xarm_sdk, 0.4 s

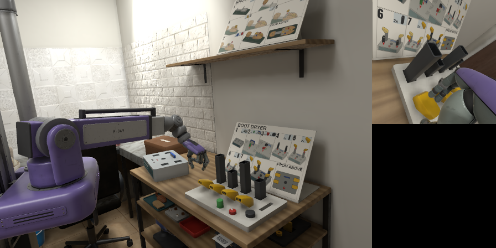R 572 253 118, -7 1 -100, 78 -62 -7, 38, tips 15 21 122, 23 74 123, 7 74 123, -8 31 78, -18 32 70. Camera 237 -778 529, 27 94 -19, 95 -29 -9
arm.set_servo_cartesian([572.3, 253.4, 118.1, -176.3, 2.2, 51.6])
arm.set_gripper_position(347)
arm.move_thumb(14.9, 21.1, 121.9)
arm.move_index(23.4, 74.0, 123.3)
arm.move_middle(6.7, 74.4, 123.0)
arm.move_ring(-8.4, 31.2, 78.1)
arm.move_little(-18.1, 32.2, 70.2)

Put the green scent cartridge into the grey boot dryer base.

arm.set_servo_cartesian([576.0, 147.5, 109.5, -177.6, 2.7, 36.2])
arm.move_index(23.4, 74.8, 123.3)
arm.move_middle(6.8, 74.4, 122.9)
arm.move_ring(-8.4, 31.1, 77.6)
arm.move_little(-18.3, 32.1, 70.8)
